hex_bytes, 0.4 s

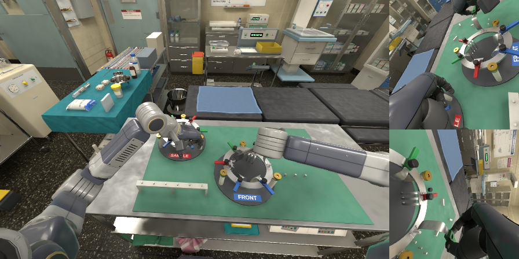R 313 440 349, 64 77 -4, 6 0 100, 3, tips 15 34 124, 16 60 125, 6 45 63, -11 43 56, -22 42 50. L -15 454 362, 0 100 0, -82 0 -58, 47, tips 15 -4 125, 15 -89 126, 6 -44 74, -10 -40 66, -21 -39 60. Base. Camera 632, 0 68 73, 100 0 0

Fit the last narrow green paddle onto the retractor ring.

9C47F79E77F67E080AFFF80080080080080080080080080080080080080080080080B7FC7FD800800800814800800800800800800800800800800800800800800800800800800
